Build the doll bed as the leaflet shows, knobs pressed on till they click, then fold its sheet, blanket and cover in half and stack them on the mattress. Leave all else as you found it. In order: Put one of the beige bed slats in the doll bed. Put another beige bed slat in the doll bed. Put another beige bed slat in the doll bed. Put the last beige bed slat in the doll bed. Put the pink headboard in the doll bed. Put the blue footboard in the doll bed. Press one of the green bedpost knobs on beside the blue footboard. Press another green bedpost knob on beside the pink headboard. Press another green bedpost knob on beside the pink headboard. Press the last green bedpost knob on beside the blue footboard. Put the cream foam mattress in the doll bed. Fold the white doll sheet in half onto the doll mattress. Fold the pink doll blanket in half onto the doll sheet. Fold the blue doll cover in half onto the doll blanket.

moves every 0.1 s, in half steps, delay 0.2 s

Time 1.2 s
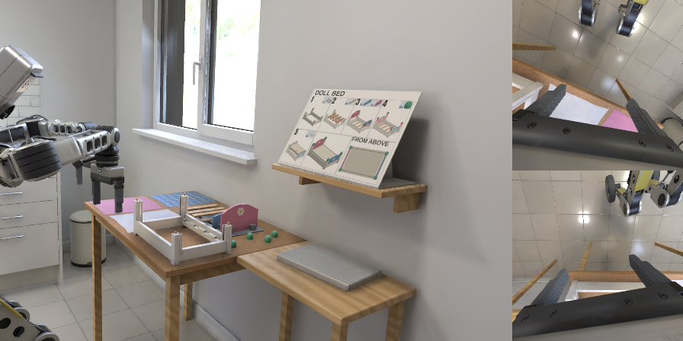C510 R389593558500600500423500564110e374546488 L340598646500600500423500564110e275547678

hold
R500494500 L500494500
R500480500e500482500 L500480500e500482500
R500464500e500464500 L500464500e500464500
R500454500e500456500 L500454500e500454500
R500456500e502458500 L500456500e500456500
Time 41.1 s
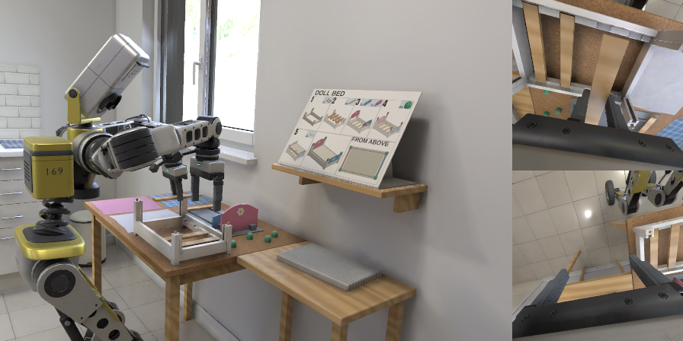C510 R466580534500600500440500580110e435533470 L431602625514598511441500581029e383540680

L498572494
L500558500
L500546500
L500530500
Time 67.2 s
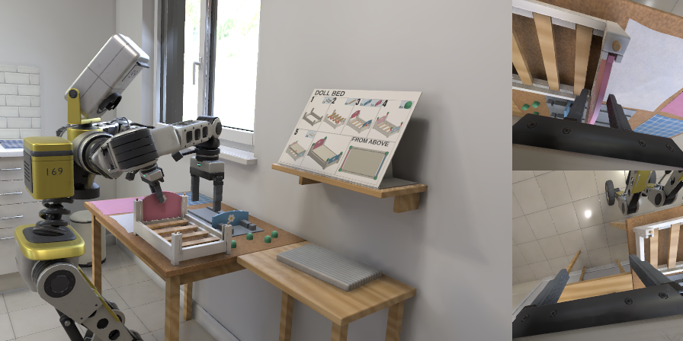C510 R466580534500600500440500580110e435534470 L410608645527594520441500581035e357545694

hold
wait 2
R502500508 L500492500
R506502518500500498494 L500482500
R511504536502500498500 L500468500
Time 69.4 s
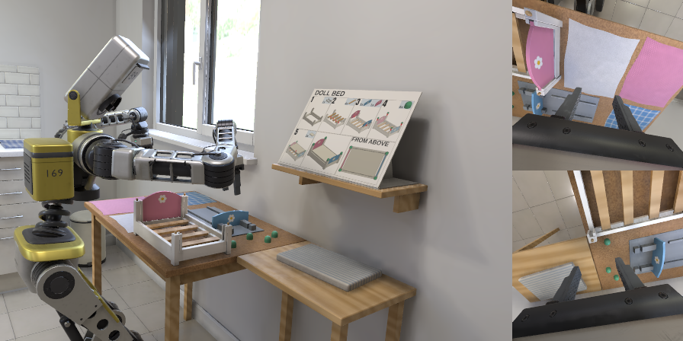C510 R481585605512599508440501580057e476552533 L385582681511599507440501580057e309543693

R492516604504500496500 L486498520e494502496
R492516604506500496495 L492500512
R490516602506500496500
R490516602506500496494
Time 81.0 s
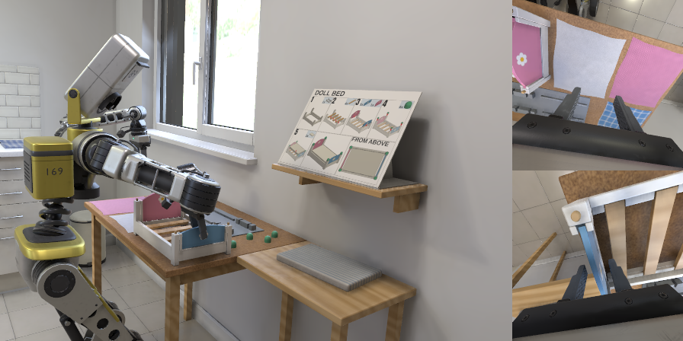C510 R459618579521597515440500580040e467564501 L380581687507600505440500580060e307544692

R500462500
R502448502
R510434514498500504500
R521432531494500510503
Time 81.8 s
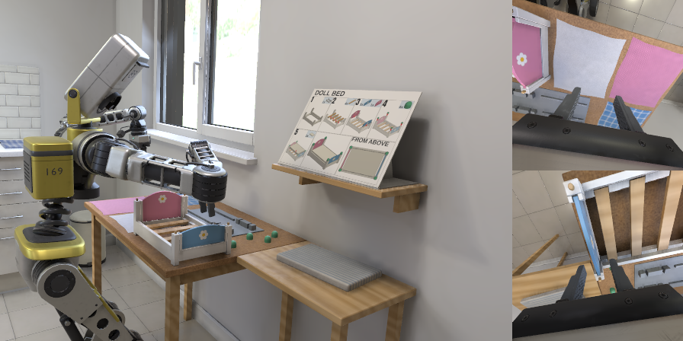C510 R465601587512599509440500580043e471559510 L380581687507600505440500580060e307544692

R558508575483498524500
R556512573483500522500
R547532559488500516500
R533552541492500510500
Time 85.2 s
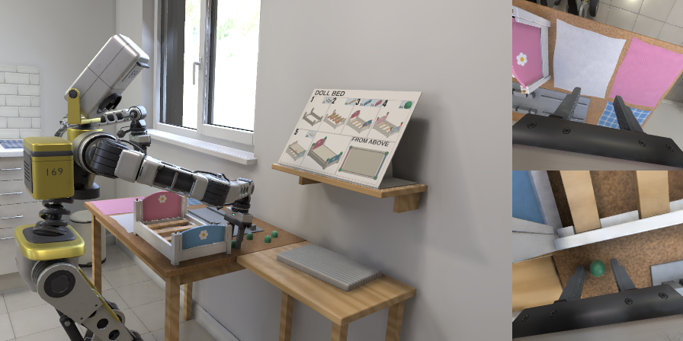C510 R484638612486599490440500580047e471573550 L380581687507600505440500580060e307544692

R500500500500500500471
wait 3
R500492500
R500480500
R500462500
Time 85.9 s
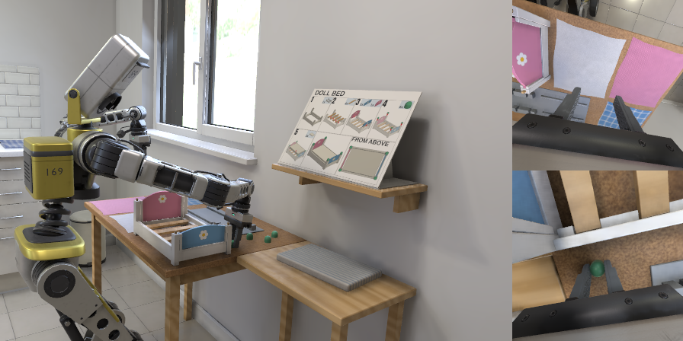C510 R484638612486599490440500580025e471573550 L380581687507600505440500580060e307544692

R500446500
R500426500
R500410500
R496402496
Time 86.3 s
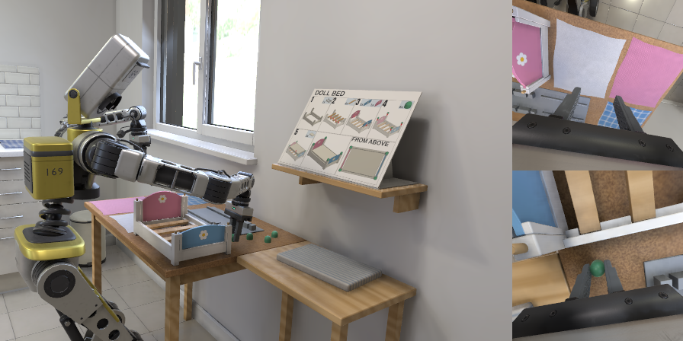C510 R484631612486599490440500580025e472569549 L381581687507600505440500580060e307544692

R488404488
R469422467e511462462
R449446447e511464440
R436474430
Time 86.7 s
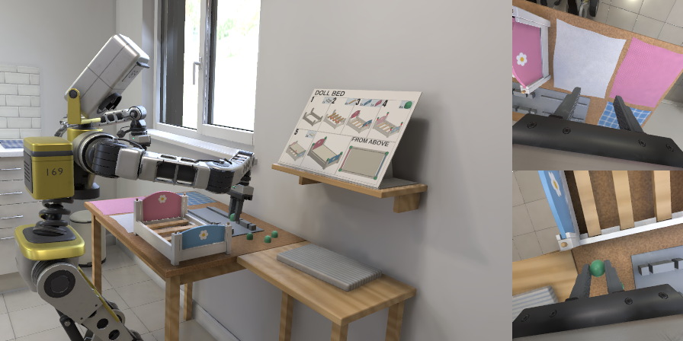C510 R483610611487599490440500580025e474561546 L380581687507600505440500580060e307544692

R432492426
R430500424
R428502424
R428502424
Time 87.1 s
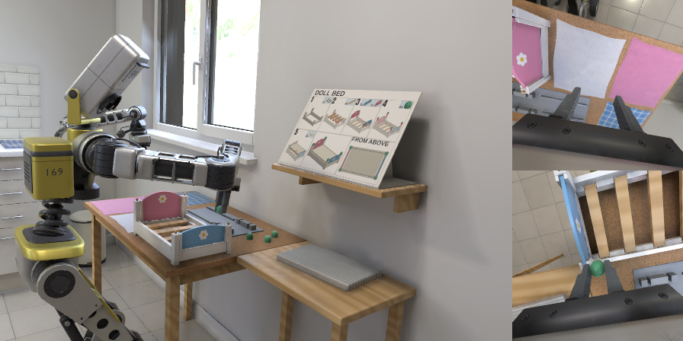C510 R471603598487599490440500580025e475556531 L380581687507600505440500580060e307544692

R428502424
R430502426
R434502430
R439504439
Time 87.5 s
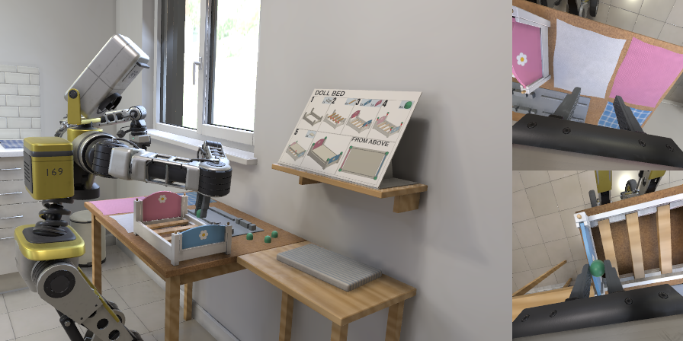C510 R455603581487599490440500580025e473557516 L380581687507600505440500580060e307544692

R449508449
R467518467
R482528484
R494528494
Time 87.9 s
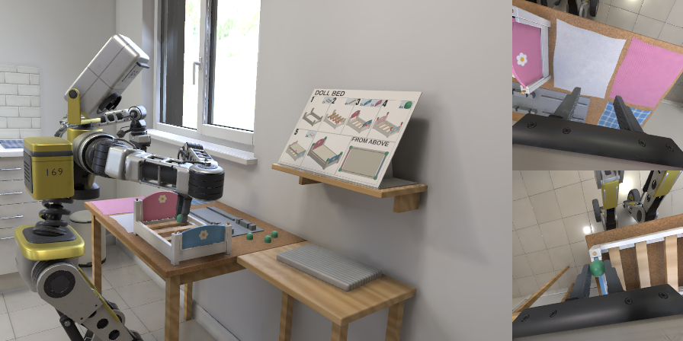C510 R442603568487599490440500580025e469557504 L380581687507600505440500580060e307544692

R500518498
R500508500
hold
hold
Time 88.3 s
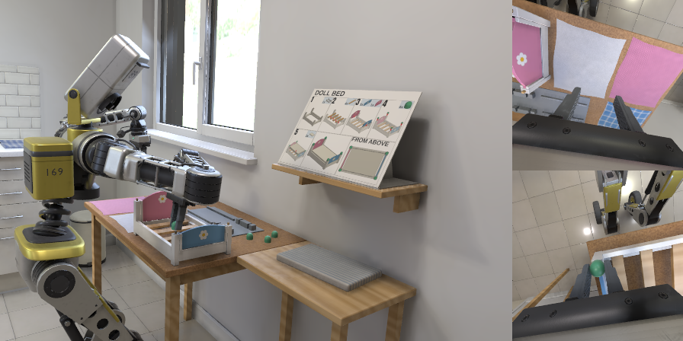C510 R440609565486598490440500580025e468559502 L380581687507600505440500580060e307544692

R500500500
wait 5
R500502500
R500504500
R500506500
R500506500
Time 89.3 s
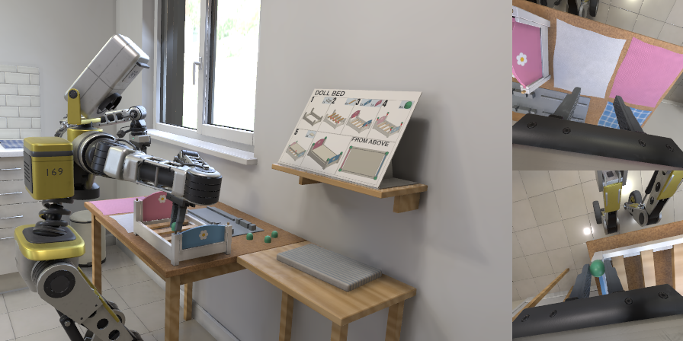C510 R440609565486599490440500580025e468559502 L380581687507600505440500580060e307544692

R500506500
R500506500e500494498
R500506500
R500504500
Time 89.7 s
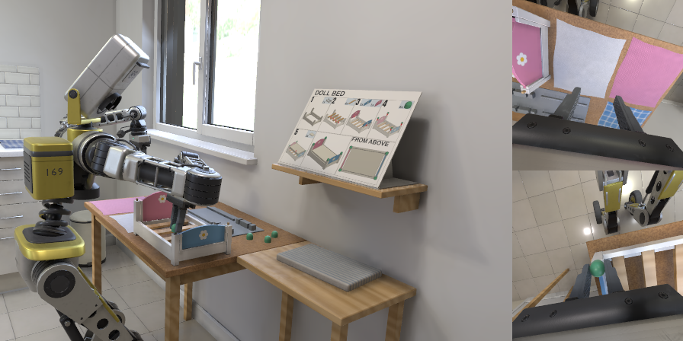C510 R440610565486598489440500580025e468559502 L381581687507600505440500580060e307544692

hold
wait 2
R500502500
R500504500
R500504500
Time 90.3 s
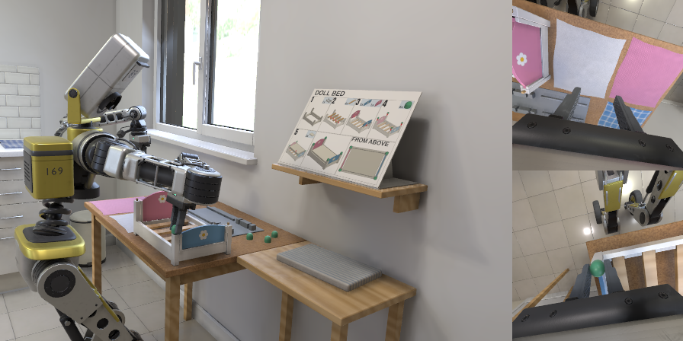C510 R440611565486599490440500580025e468559502 L380581687507600505440500580060e307544692

R500504500
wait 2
R500504500
R500506500
R500508500
hold
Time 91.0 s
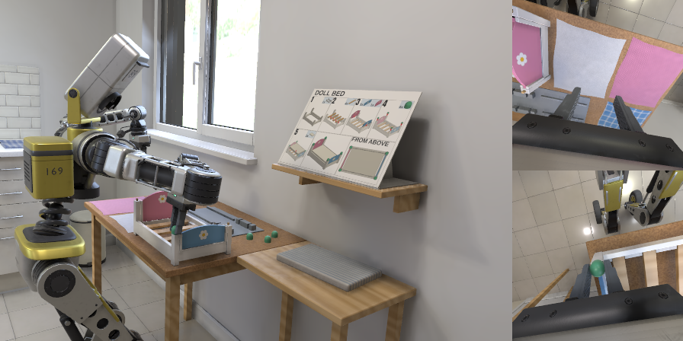C510 R440612565486599490440500580025e468559502 L380581687507600505440500580060e307544692

hold
R500510500
R500512500
hold
R500514500
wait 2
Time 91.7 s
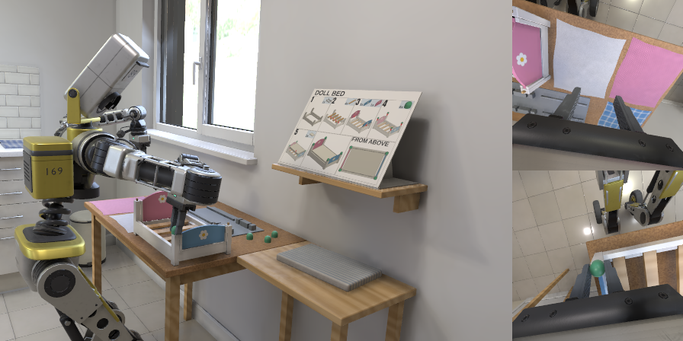C510 R440612565486598489439500580025e468559502 L380581687507600505440500580060e307544692

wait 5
R500514500
hold
R500516500
hold
hold
R500518500
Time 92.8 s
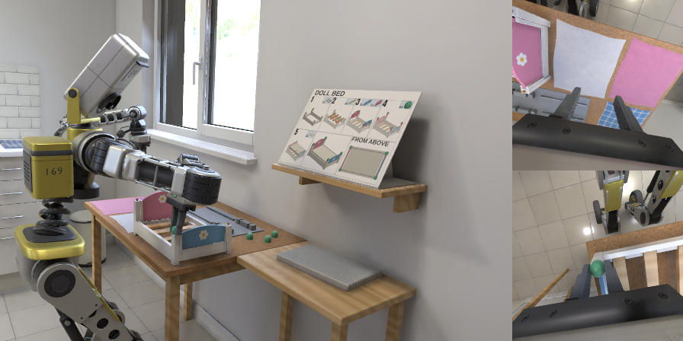C510 R440612565486599489439500580025e468559502 L380581687507600505440500580060e307544692

hold
R500518500
R500518500
hold
hold
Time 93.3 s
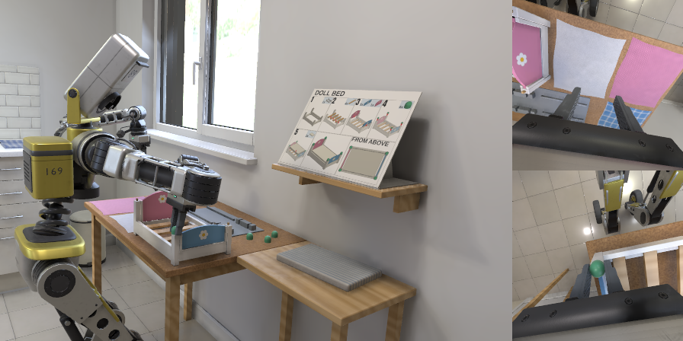C510 R440613565486599490439500580025e468559502 L380581687507600505440500580060e307544692

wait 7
R500512500
R500510500
R500508500
R500504500
R500502500
R500498500
R500496500
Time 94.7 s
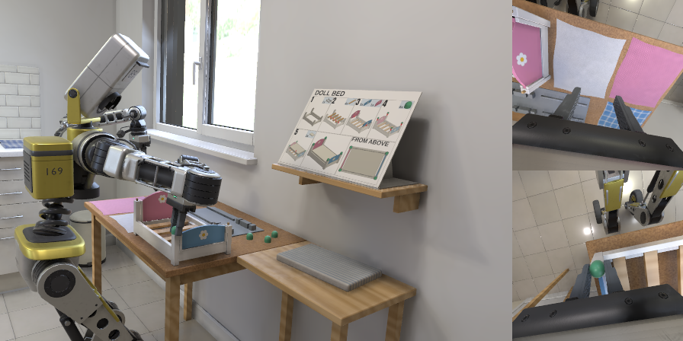C510 R440613565486599490440500580024e468559502 L380581687507600505440500580060e307544692

R500494500
hold
hold
R500496500
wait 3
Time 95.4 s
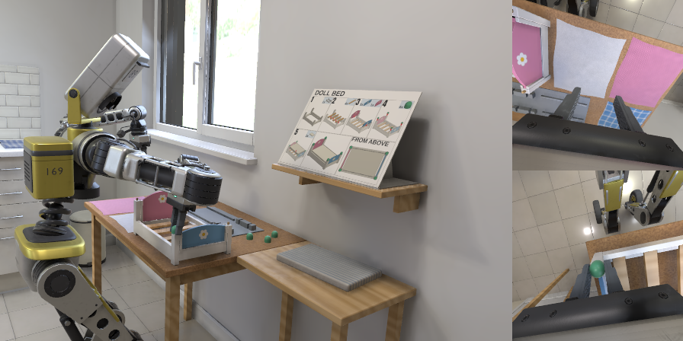C510 R440612565486599489440500580024e468559502 L381581687507600505440500580060e307544692

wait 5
R498500500
R498502500
R500502500500500500521
hold
R500500500
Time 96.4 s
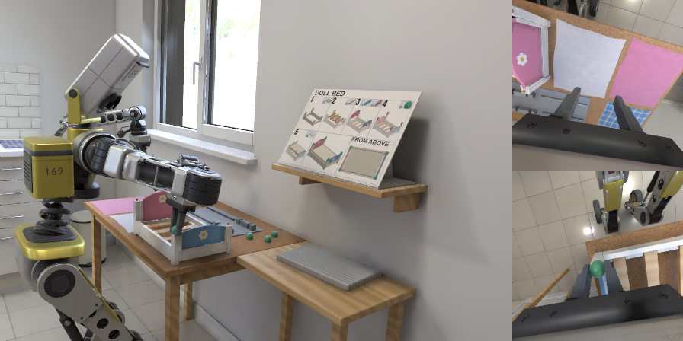C510 R440613565487599490440500580026e468559502 L381581687507600505440500580060e307544692

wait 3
R500492500
R500482500
R500466500
R502450502
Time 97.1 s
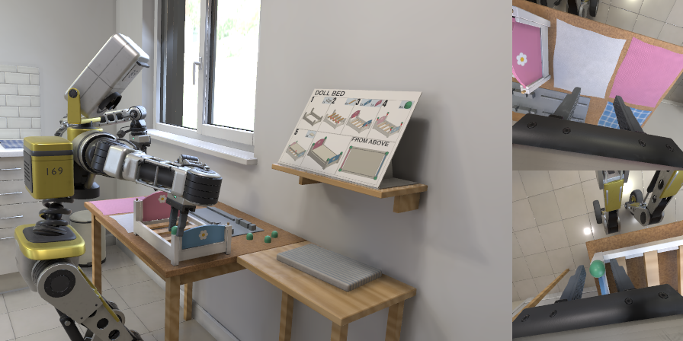C510 R440612565486598489440500580045e468559502 L380581687507600505440500580060e307544692

R510436512502500500500
R523434529502498498500
R541456551504496494500
R556484569506494492500
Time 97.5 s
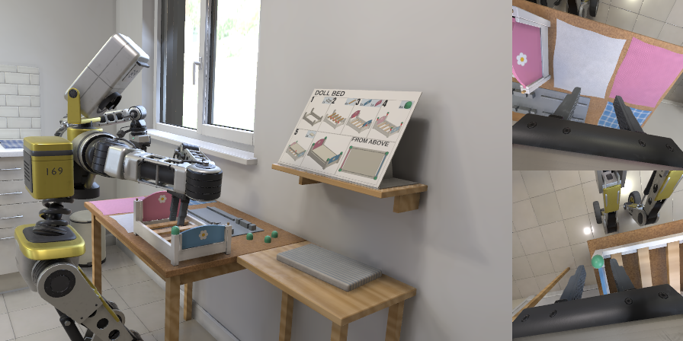C510 R441602566487599490440500580045e469556503 L380581687507600505440500580060e307544692

R564502580506494492500e519498560
R564508580506494492500
R564508580508494492500
R564510582508494490500
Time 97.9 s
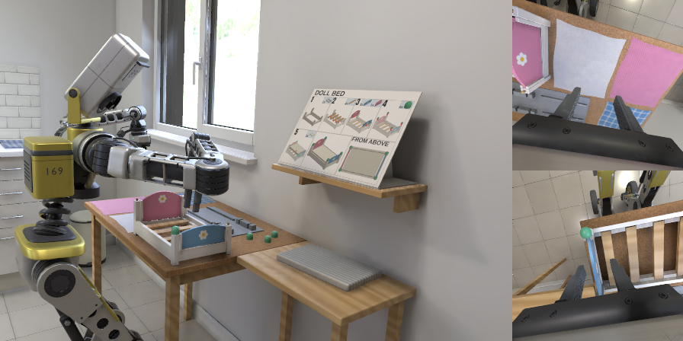C510 R452596580491599493437500577045e473554515 L381581687507600505440500580060e307543692

R566510582508494490500
R566510582508494490500
R566510580508494490500
R564508580510494490500
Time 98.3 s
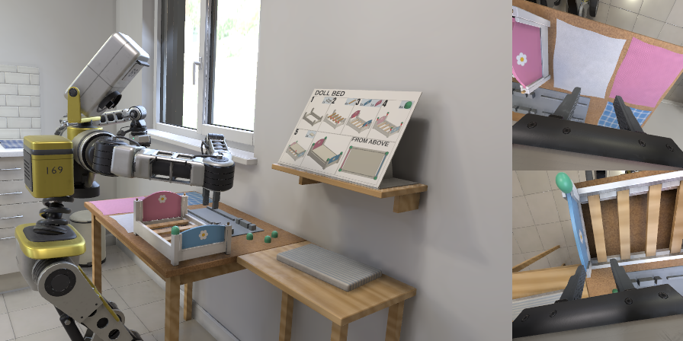C510 R466598597497600498433499575045e475555528 L380581687507600505440500580060e307543692

R564510580510494490500
R564512580508494490500
R562522575506494490500
R558532567506494492500
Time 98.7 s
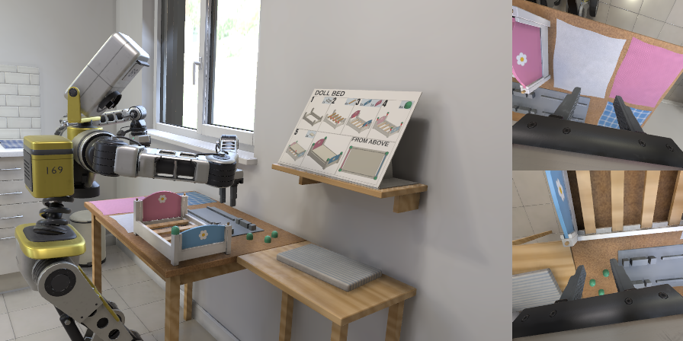C510 R481600617504600505430499571045e475555545 L380581687507600505440500580060e307543692

R549546555506496494500
R541556543504498494500
R531564531
R523566523502498496500
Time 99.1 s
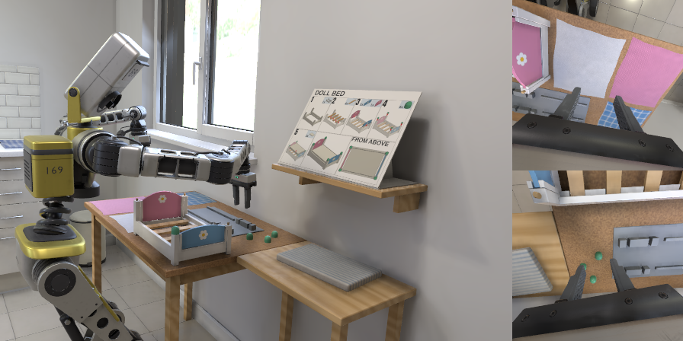C510 R492606629507599509427499569045e473557554 L380581687507600505440500580060e307543692

R518566514
R516560510
R512552508
R508540506
